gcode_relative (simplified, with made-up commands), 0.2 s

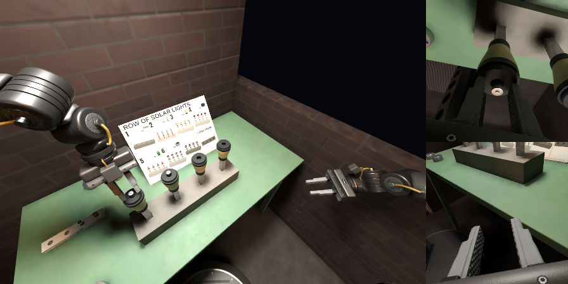R 426 -399 98, 7 95 -32, 100 -4 8, 35. L 342 231 253, -24 -21 -95, 59 -81 3, 29. Base. Camera 131 -2 660, 70 -1 -71, -2 -100 0

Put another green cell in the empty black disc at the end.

T2 G91 G1 X5.3 Y7.8 Z16.0 A0.0 B0.0 C1.0 S38.6
